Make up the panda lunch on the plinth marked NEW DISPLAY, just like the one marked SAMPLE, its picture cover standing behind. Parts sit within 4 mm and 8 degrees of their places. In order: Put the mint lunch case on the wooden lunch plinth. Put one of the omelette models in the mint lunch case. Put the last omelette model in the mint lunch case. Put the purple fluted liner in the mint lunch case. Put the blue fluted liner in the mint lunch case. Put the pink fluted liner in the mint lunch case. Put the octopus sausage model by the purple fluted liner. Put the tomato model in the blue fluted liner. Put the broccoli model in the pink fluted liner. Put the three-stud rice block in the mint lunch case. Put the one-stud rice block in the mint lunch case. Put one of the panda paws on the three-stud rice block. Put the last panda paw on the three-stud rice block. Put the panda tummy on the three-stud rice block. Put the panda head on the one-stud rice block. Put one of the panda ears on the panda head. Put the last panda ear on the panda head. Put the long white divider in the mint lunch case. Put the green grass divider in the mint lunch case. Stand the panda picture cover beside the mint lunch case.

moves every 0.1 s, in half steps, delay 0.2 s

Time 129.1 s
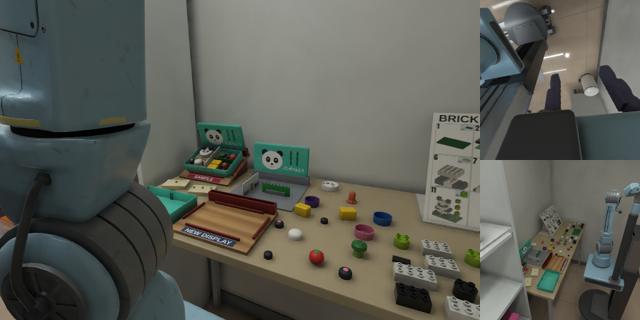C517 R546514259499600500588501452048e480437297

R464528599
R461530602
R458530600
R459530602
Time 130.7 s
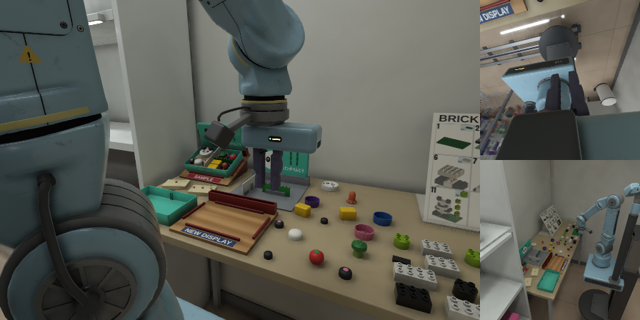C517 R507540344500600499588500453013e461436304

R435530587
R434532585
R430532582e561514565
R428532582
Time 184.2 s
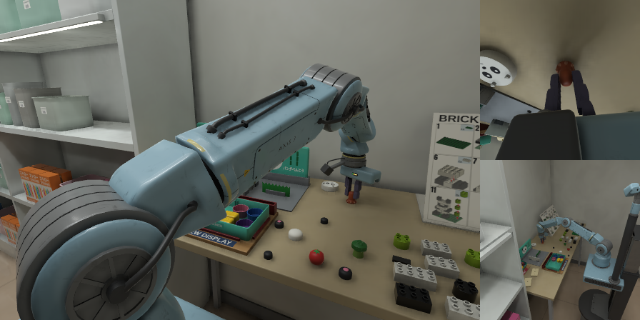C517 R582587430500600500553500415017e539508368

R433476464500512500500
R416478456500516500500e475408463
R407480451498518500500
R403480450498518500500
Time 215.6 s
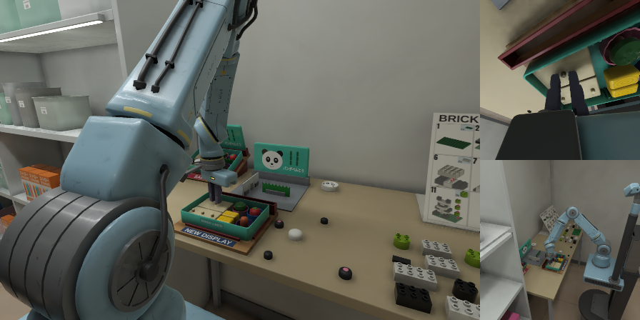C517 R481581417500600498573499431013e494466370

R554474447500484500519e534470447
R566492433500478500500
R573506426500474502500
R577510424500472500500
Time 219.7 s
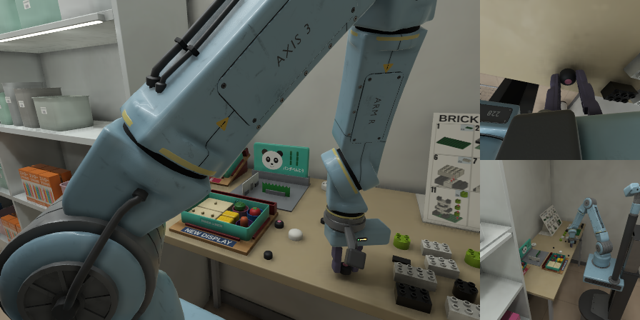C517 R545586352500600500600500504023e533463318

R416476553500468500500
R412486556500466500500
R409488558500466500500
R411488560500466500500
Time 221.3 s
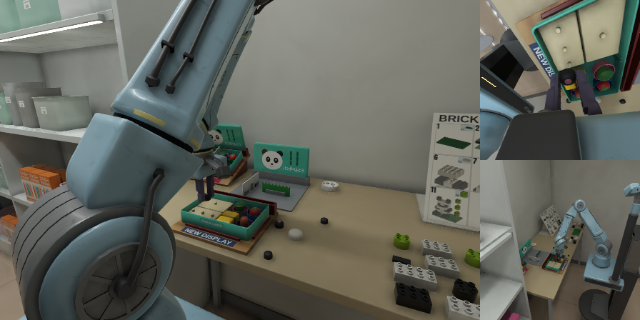C517 R474571398501600500556500583023e505459355

R491536505
R500522500
hold
hold
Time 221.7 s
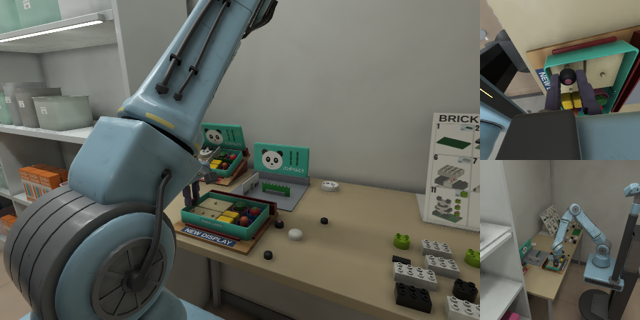C517 R466579404501600500547499588023e503466365

hold
R500504500
R500508500
R500512500
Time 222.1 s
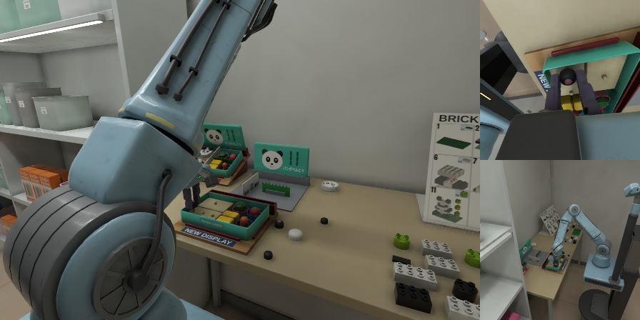C517 R467579403501600501547499588023e503466365

R500512500
R500512498
R500512498
hold
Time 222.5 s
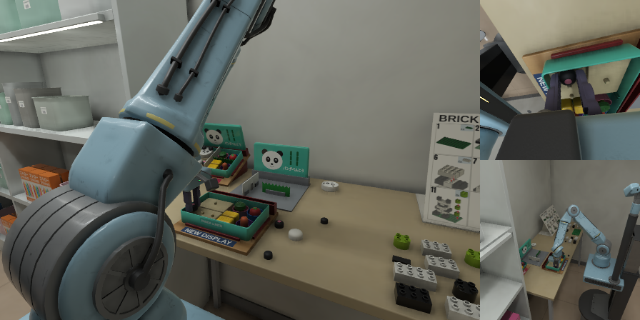C517 R467582403501600500547499588023e502468367

hold
hold
R500500500500500500510
R500500500500500500505
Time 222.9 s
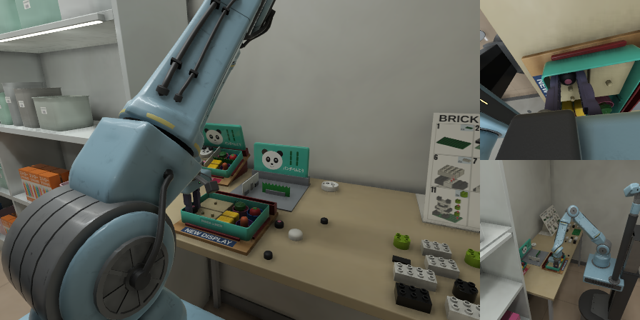C517 R467583403501600500547499588023e502468368

hold
hold
hold
R500498498
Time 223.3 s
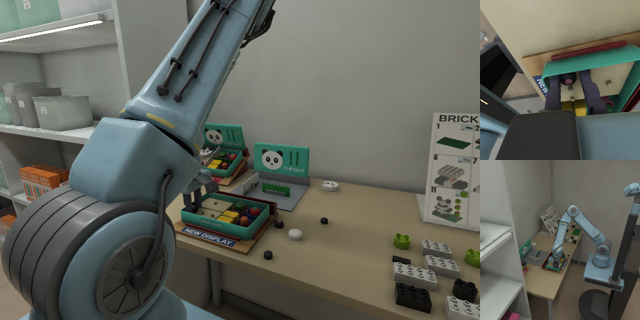C517 R467583403501600500547499588028e502468368

R500492498
R500478498
R506466499
R531468494
R561472490500500500504
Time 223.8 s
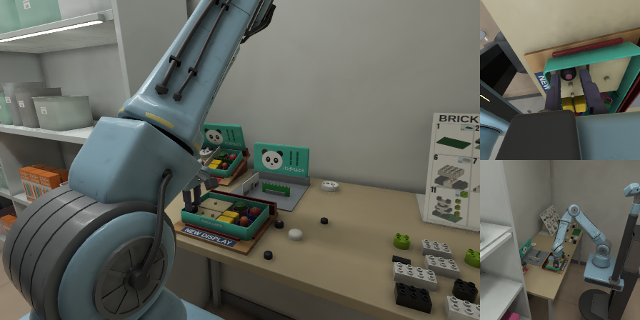C517 R467580403501600501547499588028e502467366

R585484485
R593494484498500502500
R597498484e559504454
R601500483e556506452
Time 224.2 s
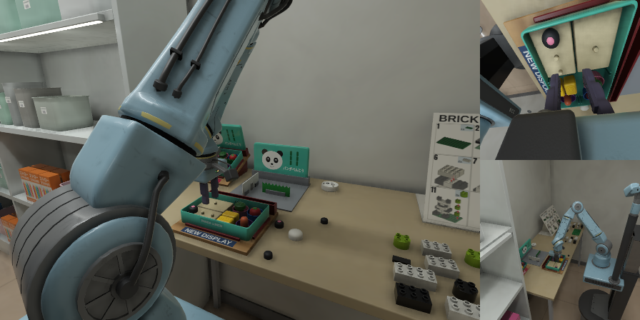C517 R480575400501600500547499588032e508463357

R601500483e550506453
R599500485e547508456
R597504486e545510460
R589512485e542516466
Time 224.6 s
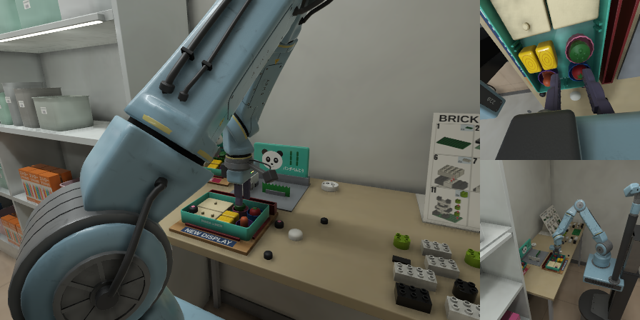C517 R502575397500600500547500588032e520464347

R573526487
R557538491
R532542496
R510534499
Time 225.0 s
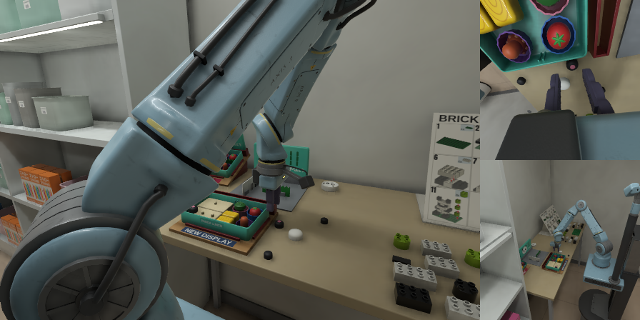C517 R520579394500600500547500588032e530467340

R498518500
R498506500
hold
hold
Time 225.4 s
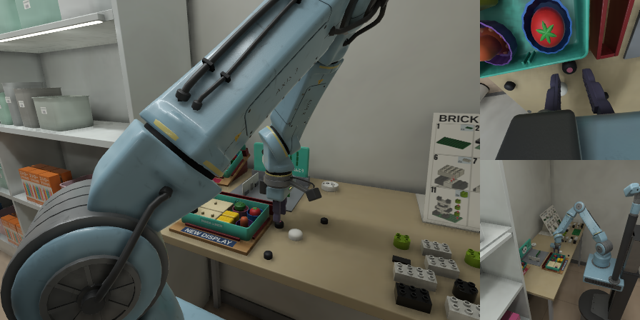C517 R522585393500600500547500588032e533472342

R500514500
R500528500
R502528504
R502522504
hold
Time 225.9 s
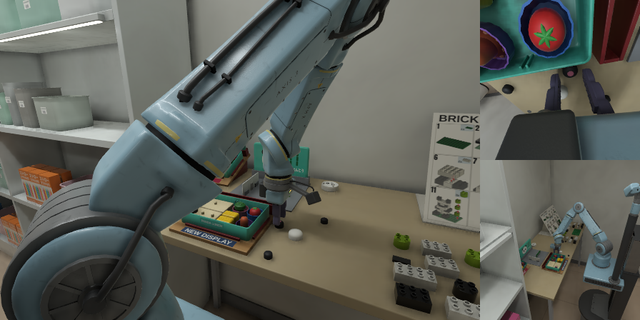C517 R522588393500600500547500588032e533473344

R500504500
hold
R500500500500500500485
hold
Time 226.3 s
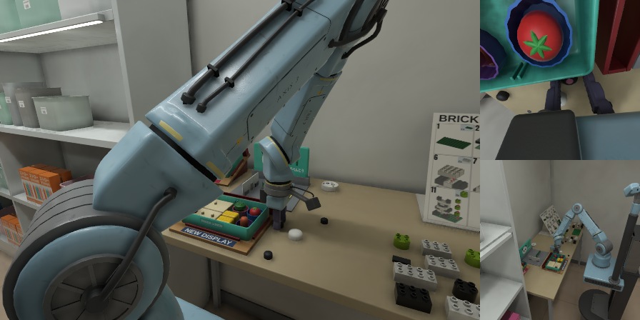C517 R522591394500600500547500588032e534475346

R500500500
hold
hold
hold
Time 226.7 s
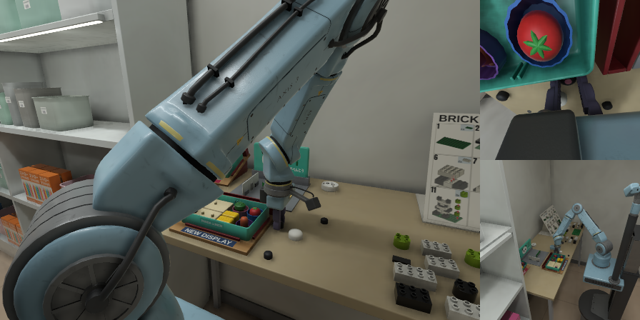C517 R522591394500600500547500588023e534475346

R500500500500500500492
hold
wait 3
R500482500
R500462500
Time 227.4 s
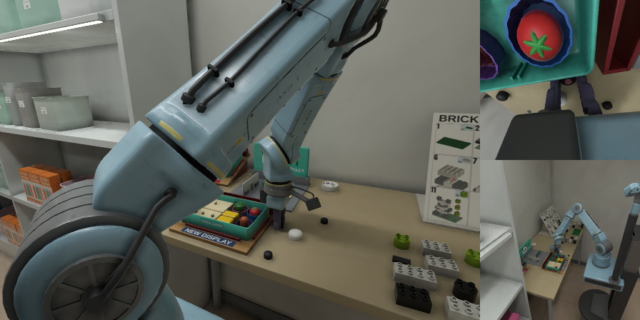C517 R522591394500600500547500588023e534475346

R500438500
R494424501500498500500
R466432500500488500500e476462471
R436456502500478500500
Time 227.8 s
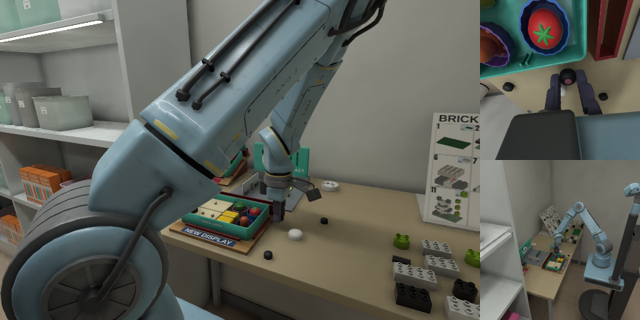C517 R523583394500600500547500588023e532471342

R414482505500470500500
R404502504500464500500
R402512505498464500500
R404514504500466500500
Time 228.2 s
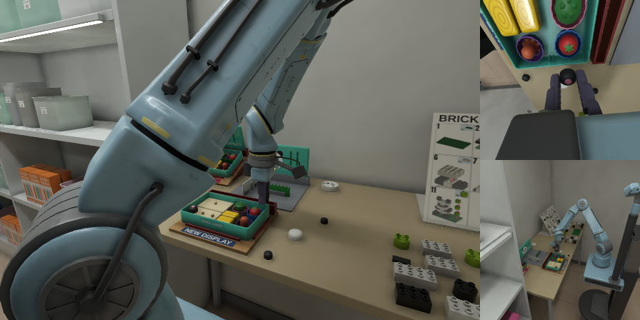C517 R510573394501600500533499594023e526464340

R408518504500466500500
R420518502500470500500e476512545
R446520503500480502500
R468520500500488502500
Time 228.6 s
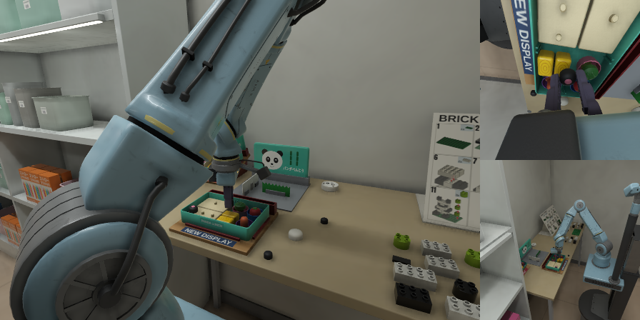C517 R490576395501600500507500600023e518464350

R486514502
hold
hold
hold
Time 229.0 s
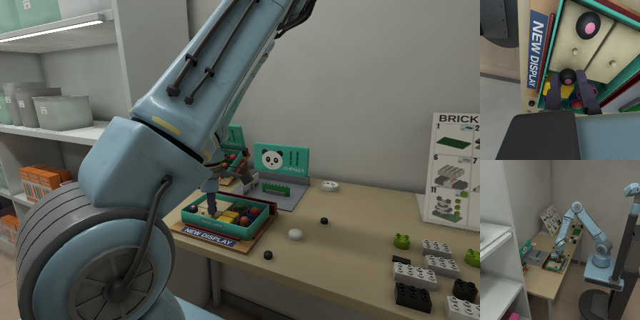C517 R481580396500600500496500600023e516466356

R500504500
R502508500
R502510500
R500510500
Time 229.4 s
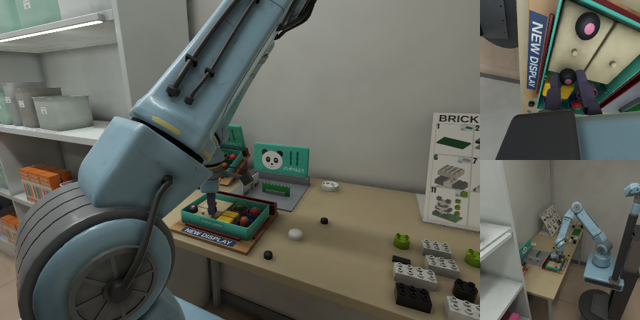C517 R481580396500600500497500600023e516467356

R500512500
R500512500
hold
R500502498
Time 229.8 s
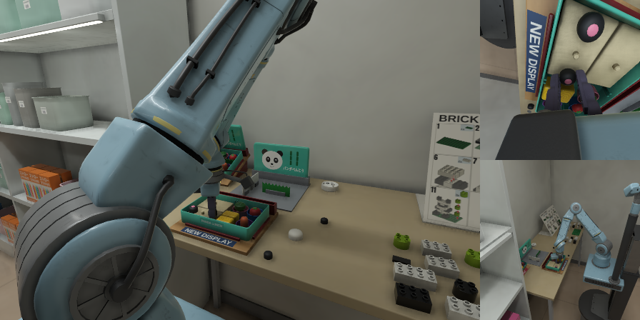C517 R482582396500600500497500600023e516468358

hold
hold
R500500500500500500510
R500500500500500500505
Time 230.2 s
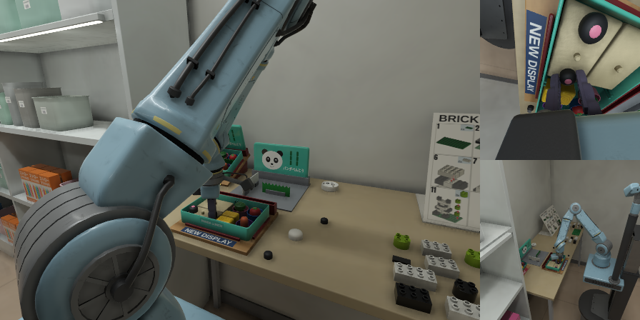C517 R482583396500600500497500600023e516468358

hold
hold
hold
R502498500
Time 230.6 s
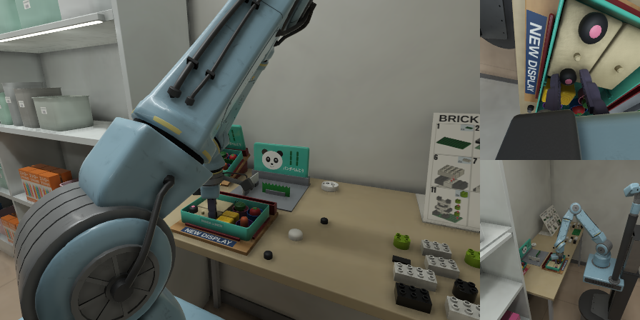C517 R482583396500600500497500600028e516468358

R502492498
R500476498
R504462498
R527460490
R558466482500500500514
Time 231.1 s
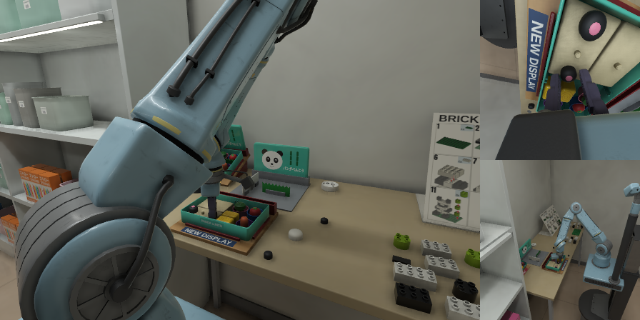C517 R482581395500600500497500600028e516467356

R582484475
R595500472
R603508469e551508443
R605510466e551512443
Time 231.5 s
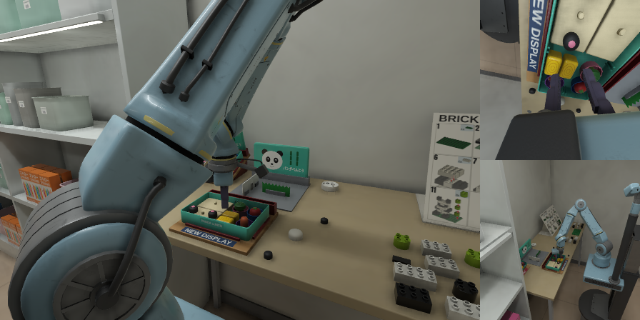C517 R493574392500600500497500600038e520462345

R605512466e545514446
R599514469e540516450
R591520472e537522461
R582526475e537526471
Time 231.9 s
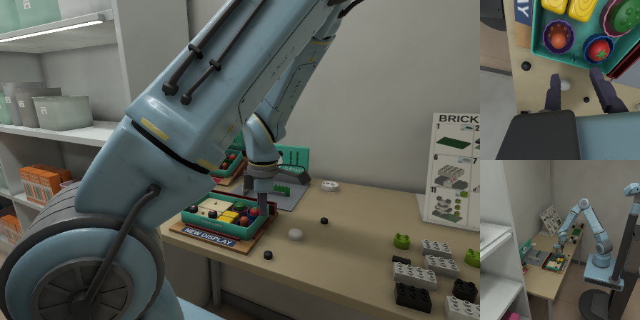C517 R515576385500600500497500600042e530464333

R550532483
R523532493
R506520499
hold
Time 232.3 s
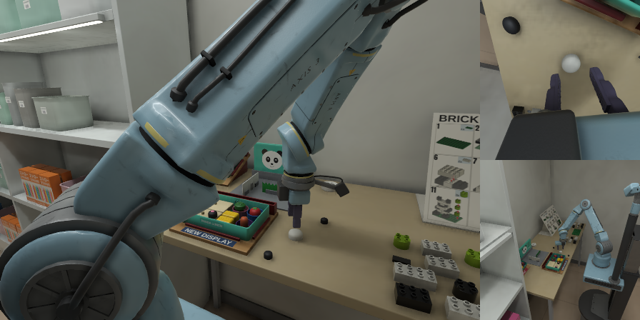C517 R531581379500600500497500600042e538469326

R500500500
hold
R500502500
R500516500
R500530502498500500500
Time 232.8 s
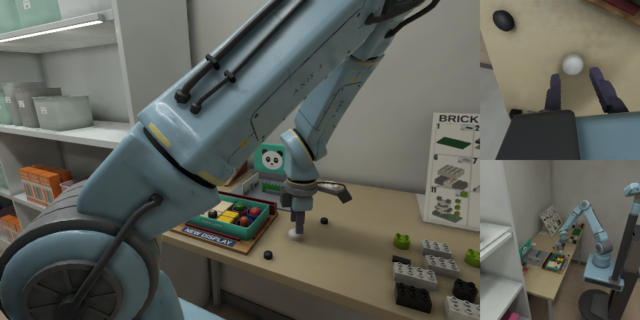C517 R532584379500600500497500600042e539471327

R501530504
R499522504
R498512502
hold
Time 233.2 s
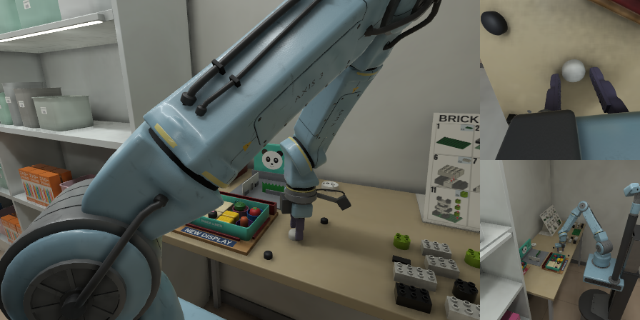C517 R532589380500600499497501600042e541474330

hold
R500500502500500500485
hold
R500500500
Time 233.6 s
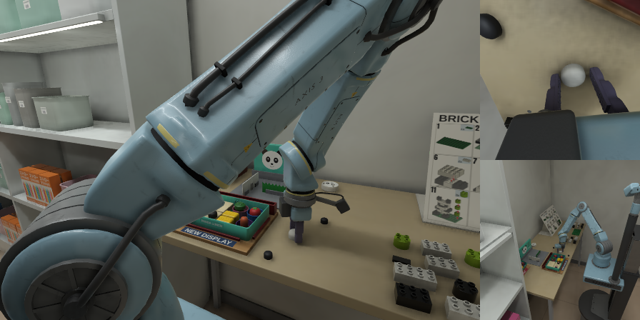C517 R532590380500600499497501600042e541475332

hold
hold
hold
R500500500500500500492
hold
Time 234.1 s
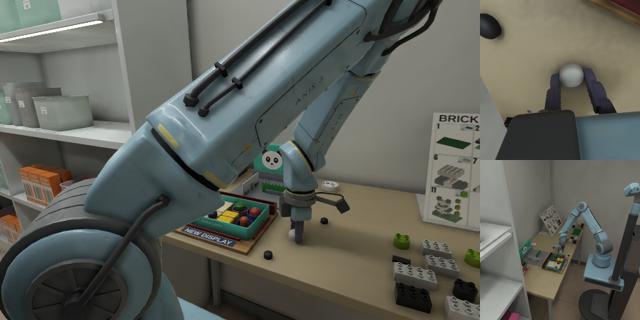C517 R532590380500600499497501600033e541475332

hold
R500482500
R498460500
R486440504500498500500
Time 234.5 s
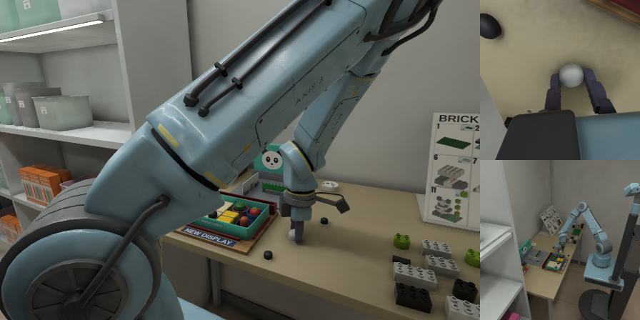C517 R532590380500600499497501600033e541475332

R469432510
R440448518500496500500e466466500
R415470527500494500500
R401486533500494500500
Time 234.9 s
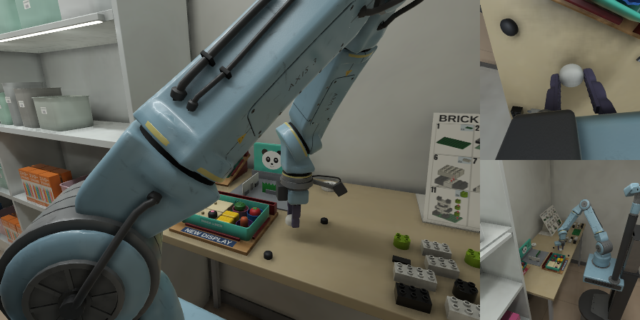C517 R529579381500600500496500600033e536467328

R397492533500494500500
R397496531500492500500
R401496531500494500500e465500557
R397496531500494500500e463504557
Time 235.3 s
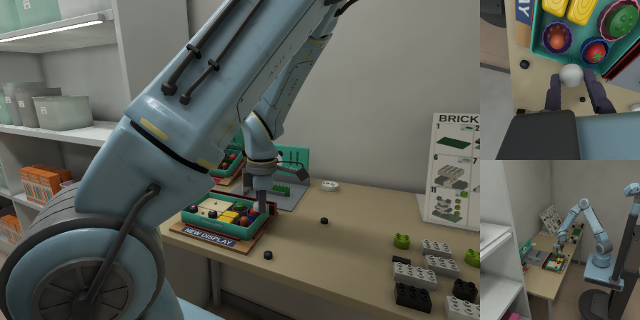C517 R509574388501600500491500600033e527463336

R399500531500494500500
R409508528500494500500
R424514524500494502500
R450524517
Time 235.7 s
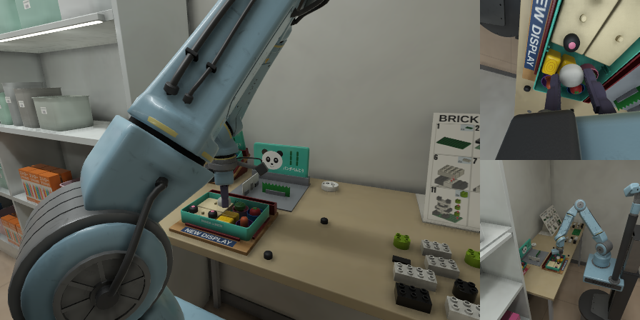C517 R487574394501600500486501599033e518464349

R475528509500498500500
R492518503
R498506500500500500500
hold
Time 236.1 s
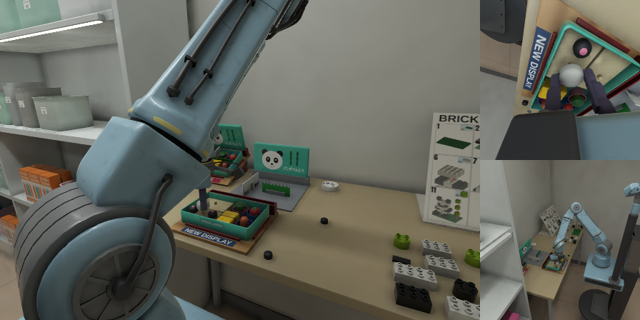C517 R476579398501600499484501599033e513467359

hold
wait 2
R500504500
R500510502
R500512502
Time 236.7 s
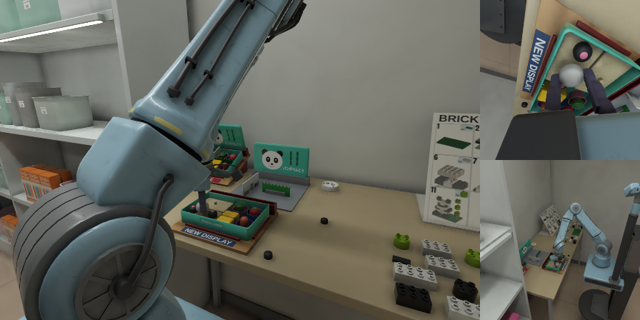C517 R476579398501600499483501599033e513467360

R502512500
R500512498
R500512498
hold
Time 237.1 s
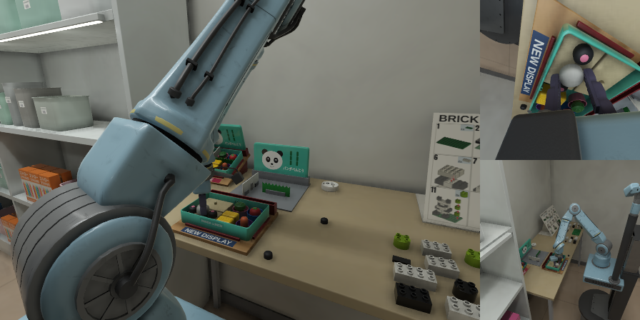C517 R476582398501600499484501599033e513469361

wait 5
R502502500
hold
hold
hold
R500502500500500500510
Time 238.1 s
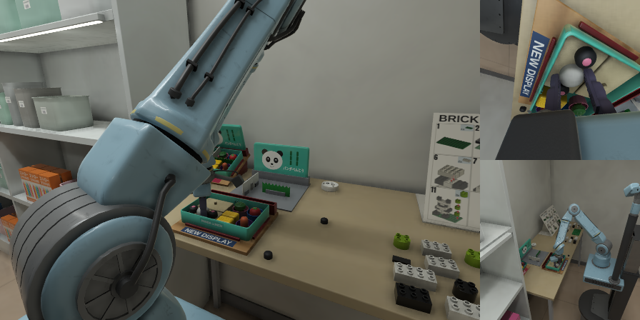C517 R476583398501600499483501599033e513469362

R500502500500500500505
hold
hold
R500498500
R502496498
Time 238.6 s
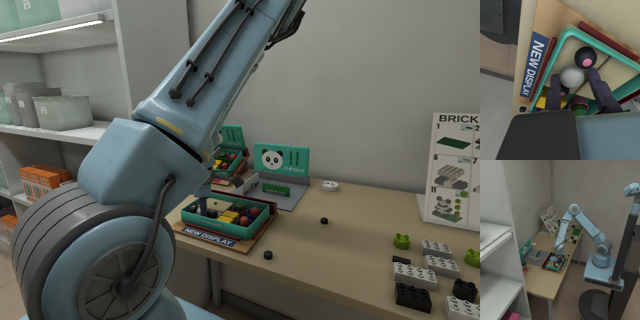C517 R476583398500600499483501599038e513470362

R502486498
R502470500
R518464502
R551468506500498498500
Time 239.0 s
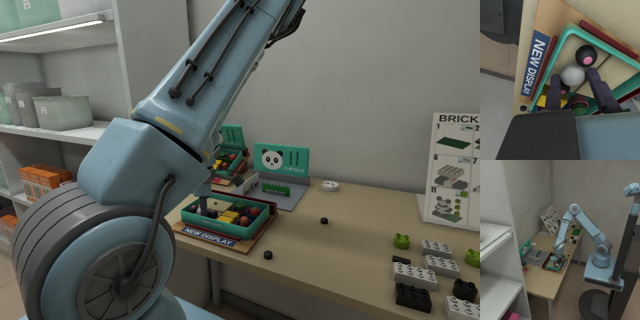C517 R476582398501600499483501599038e513469361

R580478510501496496526e537494457
R594488512501496496500
R602494513501496496500
R603498515501498494500
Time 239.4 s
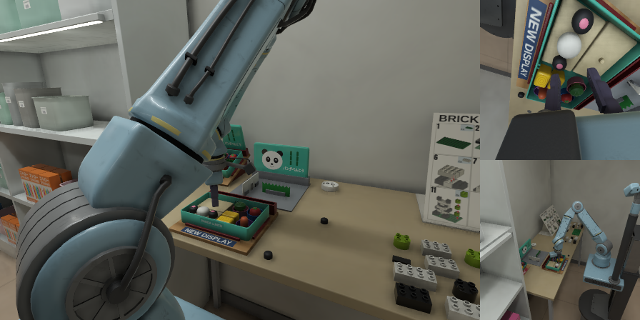C517 R486575399502600500482501598039e517465353

R607498518501498494500
R604498521501496494500
R604498525503496494500
R601496531503496494500
